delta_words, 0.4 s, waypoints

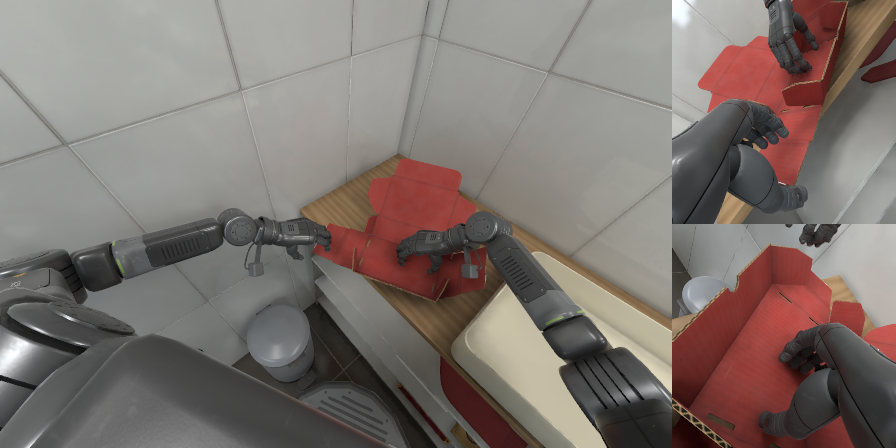R 220 632 375, 0 100 1, -92 0 39, 60, tips 15 7 124, 21 83 125, 4 83 125, -13 85 122, -27 87 110. L -62 593 394, 25 96 15, -93 28 -24, 60, tips 15 -10 124, 21 -84 125, 4 -84 125, -12 -85 122, -27 -87 109. Base. Head 22 50. Camera 1449, 0 77 64, 100 0 0

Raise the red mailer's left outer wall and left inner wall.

R right 1 down 9 near 3 tipaway 0 close 1t500501500i500501500m500501500r500500500l500500500 L right 5 down 41 away 33 tipaway 7 cw 12 tipright 9 open 1t500500500i500500500m500500500r500500500l500500500 B500500500 E500500
